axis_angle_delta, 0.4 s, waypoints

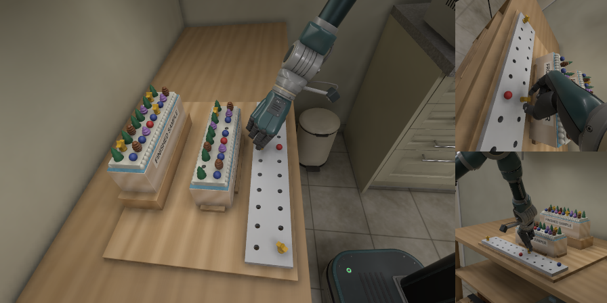R 496 -286 57, 31 -16 -94, 46 89 0, 11, tips 15 29 124, 15 65 125, 6 44 74, -10 40 66, -21 39 60. Camera 549 145 518, 7 -66 -75, -100 1 -10

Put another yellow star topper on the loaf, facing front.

position: 0.1 0.1 -0.4; gripper: 0.5; thumb: 0.0 0.4 0.0; index: 0.1 -0.5 0.0; middle: 0.0 -0.1 -0.1; ring: 0.0 0.0 0.0; little: 0.0 0.0 -0.1
